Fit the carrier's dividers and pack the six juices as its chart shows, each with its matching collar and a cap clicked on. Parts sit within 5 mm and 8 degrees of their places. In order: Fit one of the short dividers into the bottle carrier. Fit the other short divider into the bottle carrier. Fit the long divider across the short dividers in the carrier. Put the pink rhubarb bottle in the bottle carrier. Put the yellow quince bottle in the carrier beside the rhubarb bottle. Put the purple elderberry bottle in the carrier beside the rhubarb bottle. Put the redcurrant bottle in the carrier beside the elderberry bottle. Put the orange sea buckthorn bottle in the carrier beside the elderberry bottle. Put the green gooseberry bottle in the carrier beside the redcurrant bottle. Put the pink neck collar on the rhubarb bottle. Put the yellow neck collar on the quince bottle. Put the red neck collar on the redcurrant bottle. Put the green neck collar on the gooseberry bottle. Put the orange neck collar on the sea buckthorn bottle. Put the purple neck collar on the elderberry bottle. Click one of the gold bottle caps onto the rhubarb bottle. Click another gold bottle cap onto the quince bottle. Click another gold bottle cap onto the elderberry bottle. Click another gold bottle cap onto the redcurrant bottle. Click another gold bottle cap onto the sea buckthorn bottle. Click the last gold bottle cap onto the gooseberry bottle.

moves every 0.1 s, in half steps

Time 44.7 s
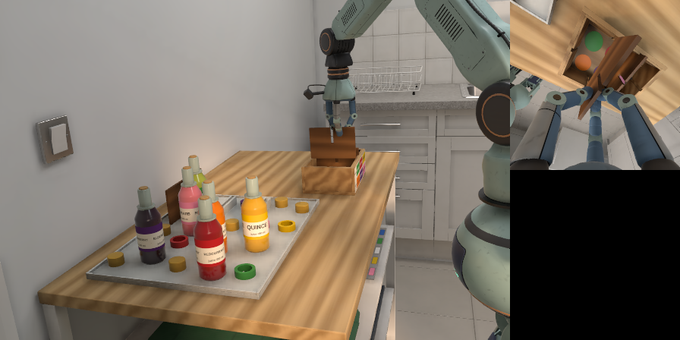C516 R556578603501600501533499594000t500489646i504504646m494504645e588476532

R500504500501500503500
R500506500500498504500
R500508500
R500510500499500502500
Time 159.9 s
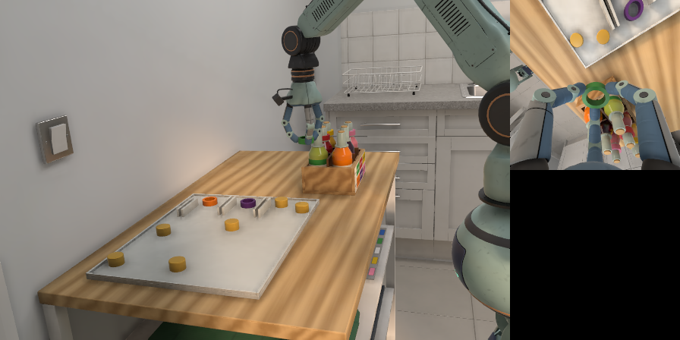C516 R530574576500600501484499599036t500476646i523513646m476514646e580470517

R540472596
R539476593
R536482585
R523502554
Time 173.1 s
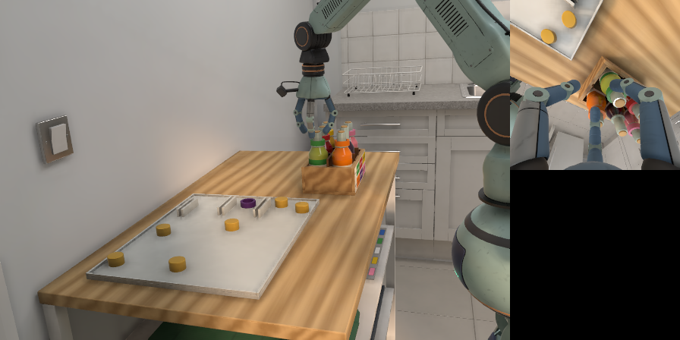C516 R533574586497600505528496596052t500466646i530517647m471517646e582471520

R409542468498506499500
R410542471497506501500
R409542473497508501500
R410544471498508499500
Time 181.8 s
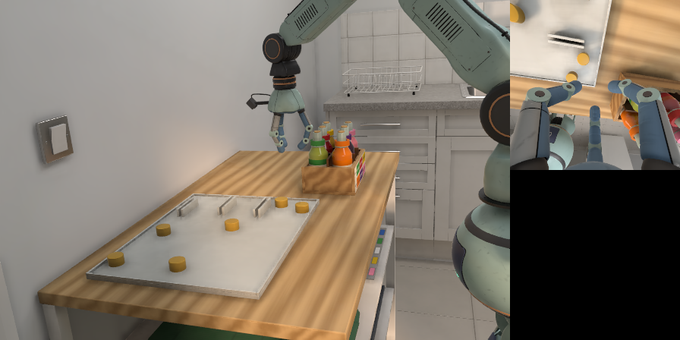C516 R516580570501600502564498577046t500469646i527515646m473515646e572476518

R462592468499496502500
R478594480
R489588490499498502500
R495564497
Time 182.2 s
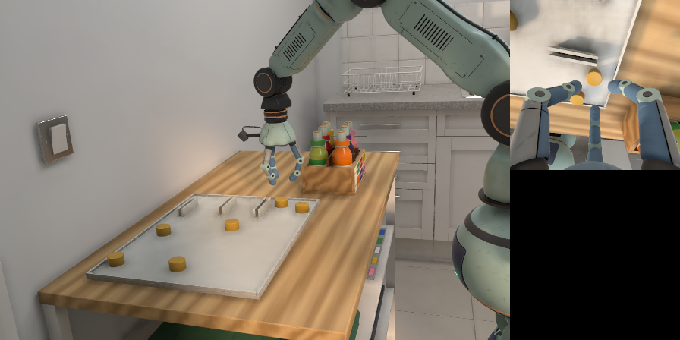C516 R510600565500600501562499578046t500469646i527515646m473515646e563484520

R500540500
R502518501
R500506500
hold
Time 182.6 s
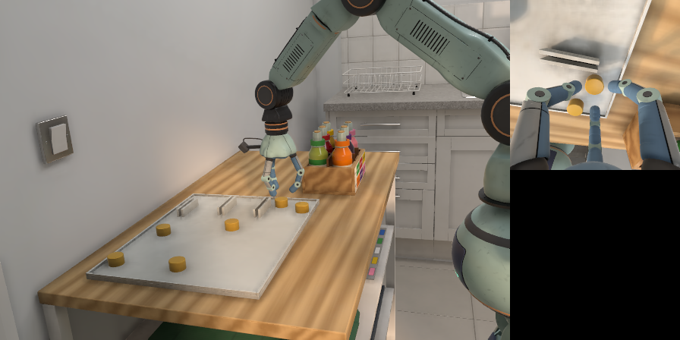C516 R510605565500600501562499578046t500469646i527515646m473515646e561487522

hold
hold
R500510500
R500520500
R500528500
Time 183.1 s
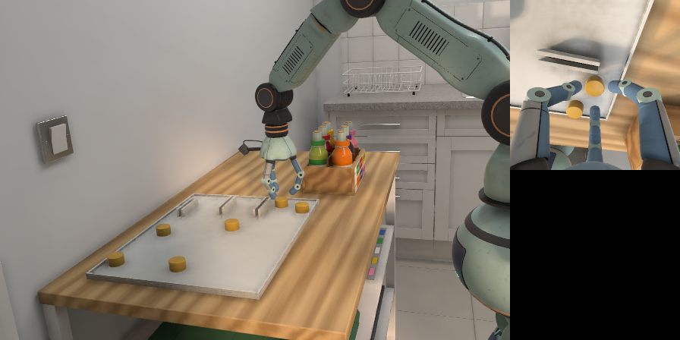C516 R510607565500600501562499578046t500469646i527515646m473515646e561488522

R500532500t500504500i497498500m504498500
R500528500
R500518500500498500500
R500510500t500504500i497498500m503498500
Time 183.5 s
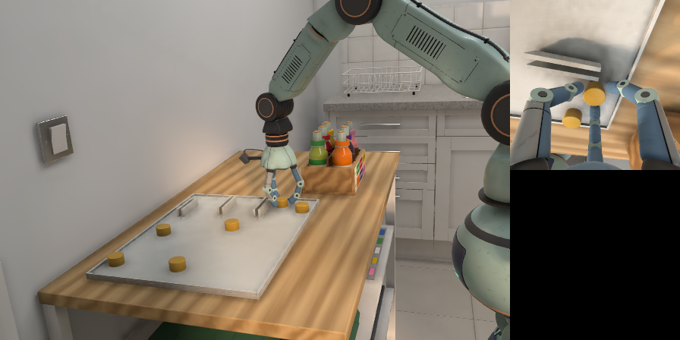C516 R510613565500600501562499579039t500473646i524514646m476514646e559491524

Ri497498500m503498500
Rt500504500i497498500m503498500
Rt500504500i497498500m504498500
Rt500499500i497498500m499500500
Rt500502499i497498499m504498499
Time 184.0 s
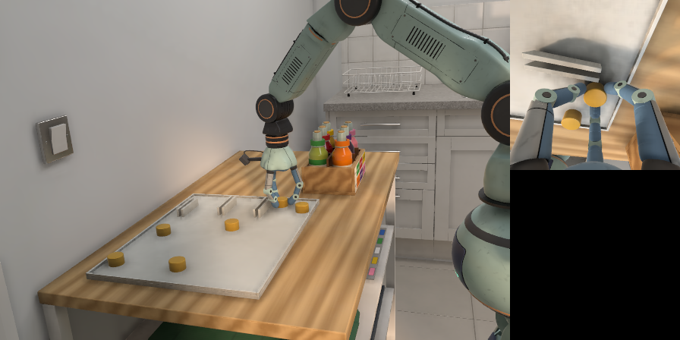C516 R510614565500600501561499579033t500476647i521512647m479512647e559492524

R500498500t500509496i488493494m512493494
R500486500t500514495i485492493m517490492
R500470500i485492493
R502442501t500512495i486492493
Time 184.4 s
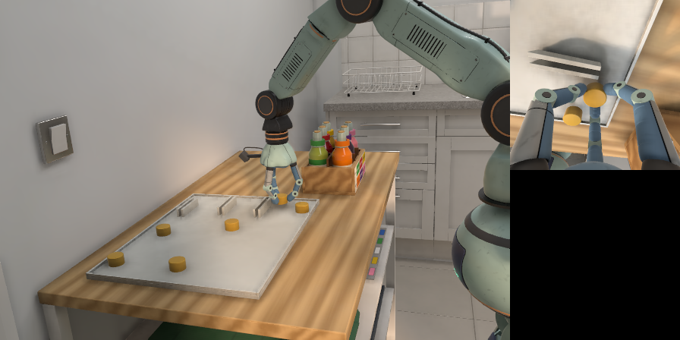C516 R510610565500600501561499579030t500477646i520512646m480511646e560490523

R505416503
R513400511
R519396521
R530400530t500513494i484490491m517490491
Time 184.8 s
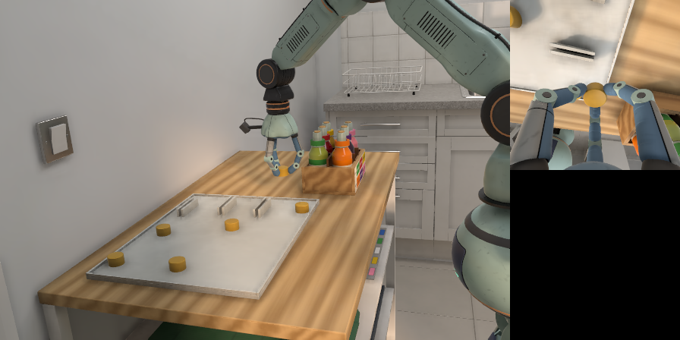C516 R512590568500600501561499579029t500477646i520512646m481511646e568480519

R539408542t500515493i482489490m519489490
R553424555t500517492i480487488m521488488
R564440565i480487489
R570460575
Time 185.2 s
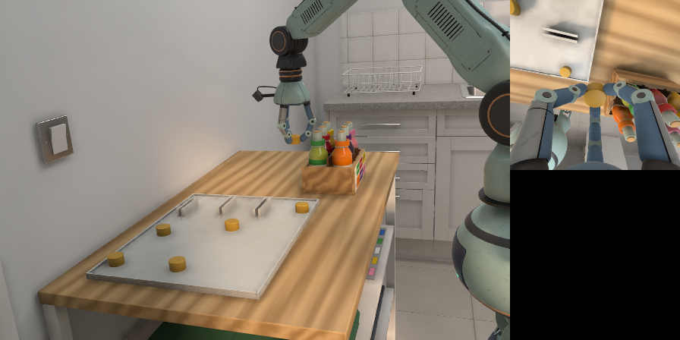C516 R523573579500600501561499579029t500478646i520511645m481511646e576474520

R574474579
R574484579t500511495i486491493m514491493
R574486579
R577488578
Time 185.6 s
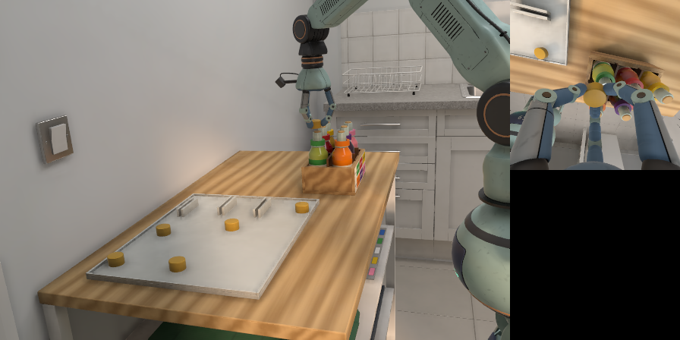C516 R540568597500600501561500579029t500477646i520511645m481511646e583475527

R577488578
R578488581t500513495i485491493m515491493
R576490580
R572494576
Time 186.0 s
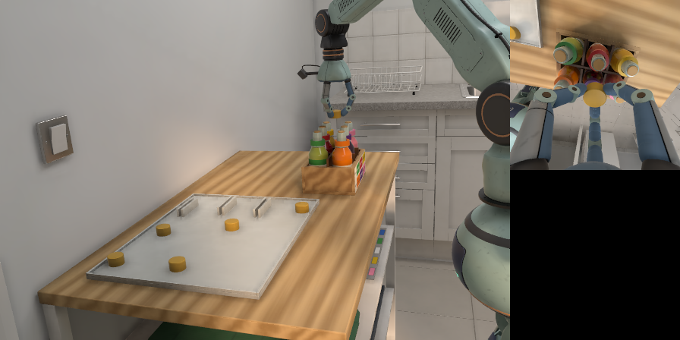C516 R556566614500600501561500579029t500477646i520511646m481511646e589479536

R565500568t500514494i484490492m516490492
R541512543i483489491m517490491
R515520519
R503516504
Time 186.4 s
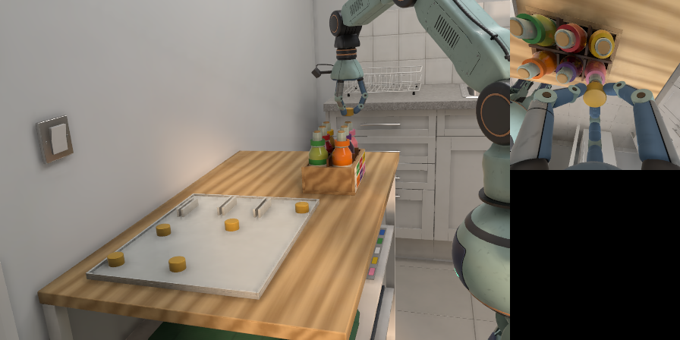C516 R566568624500600501562500579029t500477646i520511645m481511646e592484543

R500508500
hold
hold
hold
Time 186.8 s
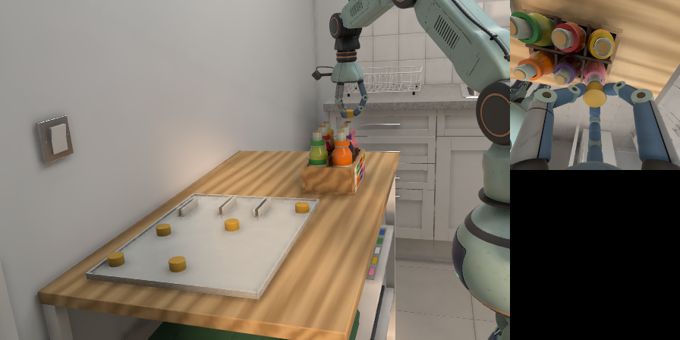C516 R566569624500600501562499579029t500477646i520511645m481511646e592484543

R500510500t500512495i487491493m514492493
R500522500
R500526500
R500522500
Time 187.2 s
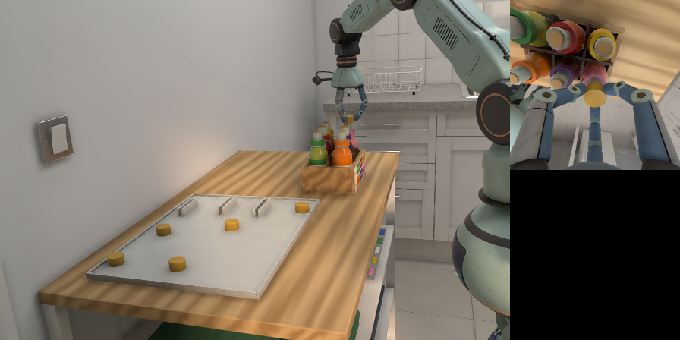C516 R566573624500600501562499579029t500477646i520511646m481511646e592485544

R500512500
hold
hold
R500514500t500515493i483489491m517489491
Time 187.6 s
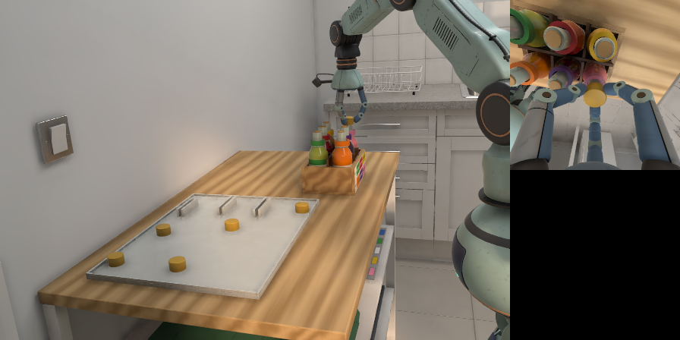C516 R566574624500600501562499579029t500477646i520511646m481511646e592486544

R500528500t500521489i476485485m524485485
R500532500t500522489i475485484m525484484
R500532500t500523488i473484483m527484483
R500532500t500525486i469483479m531482479
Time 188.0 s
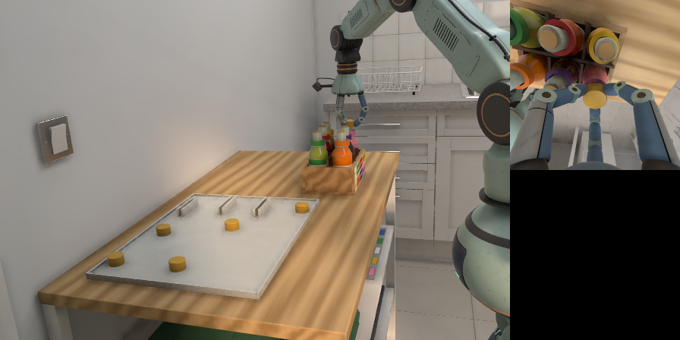C516 R566577624500600502561498579028t500478645i519511645m482511645e591486545

Rt500528484i466481476m533481476
Rt500529483i465480474m534480474
hold
R499524502t500522489i472484483m527484483
R499510502t500508497i490494496m510494496
R500496500t500499500i501500500m499500500
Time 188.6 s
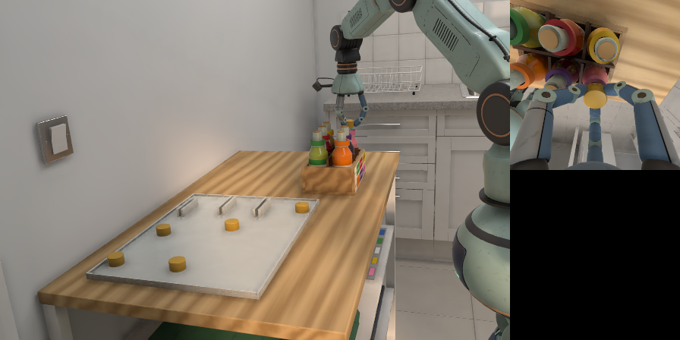C516 R566577624500600501561499579029t500478645i520512645m481511645e591486545

R500494500t500497500i502501500m498501500
R500494500t500497500i502501500m498501500
R500486500i501501500
R498478499
